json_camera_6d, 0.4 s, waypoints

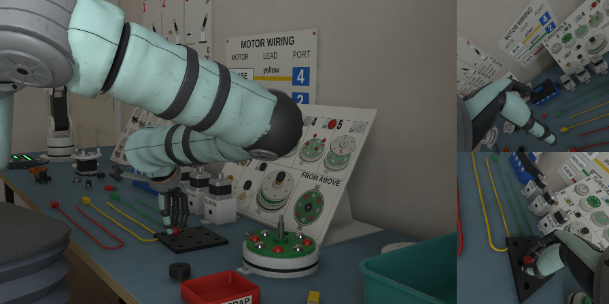R -108 152 988, 0 99 15, 40 -14 90, 12, tips 12 25 105, 20 50 106, 5 50 105. L -338 -211 1158, 0 99 15, -64 11 -76, 81, tips 13 10 103, 18 -89 104, 3 -90 105. Base. Camera 339, 0 -99 -16
{"right": {"position": [-0.108, 0.152, 0.988], "rotation": [-0.915, -0.062, 0.399, 0.404, -0.141, 0.904], "gripper": 0.012, "thumb": [0.012, 0.025, 0.105], "index": [0.020, 0.050, 0.106], "middle": [0.005, 0.050, 0.105]}, "left": {"position": [-0.338, -0.211, 1.158], "rotation": [0.765, 0.101, -0.636, -0.644, 0.114, -0.757], "gripper": 0.081, "thumb": [0.013, 0.010, 0.103], "index": [0.018, -0.089, 0.104], "middle": [0.003, -0.090, 0.105]}, "base": [0.000, 0.000, 0.000]}

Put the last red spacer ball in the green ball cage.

{"right": {"position": [-0.056, 0.113, 0.969], "rotation": [-0.816, -0.090, 0.571, 0.578, -0.127, 0.806], "gripper": 0.000, "thumb": [0.014, 0.033, 0.103], "index": [0.019, 0.045, 0.104], "middle": [0.005, 0.047, 0.104]}, "left": {"position": [-0.338, -0.212, 1.157], "rotation": [0.765, 0.101, -0.636, -0.644, 0.114, -0.757], "gripper": 0.081, "thumb": [0.013, 0.010, 0.103], "index": [0.018, -0.089, 0.104], "middle": [0.003, -0.090, 0.105]}, "base": [0.000, 0.000, 0.000]}
